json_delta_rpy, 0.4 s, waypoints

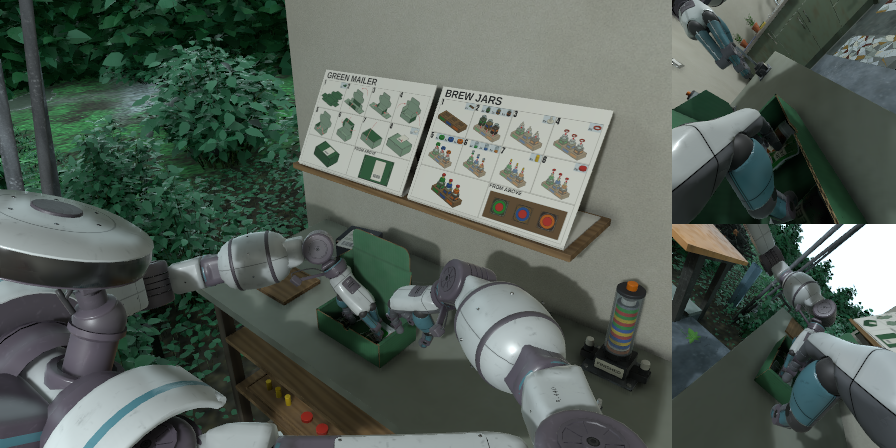R 717 -156 141, 21 12 -97, 5 99 13, 25, tips 21 27 153, 22 89 155, 9 55 93. L 789 36 22, 23 -3 -97, 11 99 0, 48, tips 17 -12 149, 20 -108 152, 9 -54 93. Camera -79 -652 918, 67 58 -46, 63 -77 -7

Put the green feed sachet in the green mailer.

{"right": {"position": {"x": 0.7, "y": -0.8, "z": -0.1}, "rotation": {"roll": 0.1, "pitch": 0.1, "yaw": -0.1}, "grip": 0.22, "thumb": {"thumb_x": 0.1, "thumb_y": 0.9, "thumb_z": 0.1}, "index": {"index_x": 0.1, "index_y": 0.6, "index_z": -0.1}, "middle": {"middle_x": 0.0, "middle_y": -0.9, "middle_z": -0.9}}, "left": {"position": {"x": 0.3, "y": -0.2, "z": -3.9}, "rotation": {"roll": 0.6, "pitch": 0.8, "yaw": -0.3}, "grip": 0.38, "thumb": {"thumb_x": 1.3, "thumb_y": -3.9, "thumb_z": 0.1}, "index": {"index_x": 1.0, "index_y": -0.9, "index_z": -0.8}, "middle": {"middle_x": 0.0, "middle_y": -0.1, "middle_z": -0.6}}}
